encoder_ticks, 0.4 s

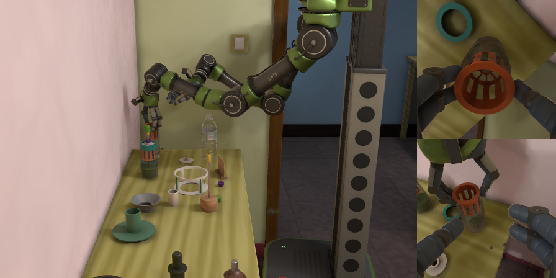R joints 3 17 107 65 -98 57, 647 -86 226, 69 46 -56, 55 -83 0, 46, tips 0 -32 145, 12 31 146, -12 31 146. L joints -15 44 65 20 -77 148, 725 15 143, -3 3 -100, 67 -74 -4, 48, tips 0 33 145, 12 -32 146, -12 -32 146. Torso joints 537. Camera 205 2053 823, 13 -93 -33, -99 -14 0
2086,2237,3264,2783,938,2692,46,0,-32,145,12,31,146,-12,31,146,1880,2545,2787,2280,1175,3730,48,0,33,145,12,-32,146,-12,-32,146,537

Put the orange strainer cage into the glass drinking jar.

2086,2237,3266,2784,937,2692,46,0,-32,145,12,31,146,-12,30,146,1880,2542,2783,2280,1180,3728,69,0,43,145,12,-42,146,-12,-42,146,537
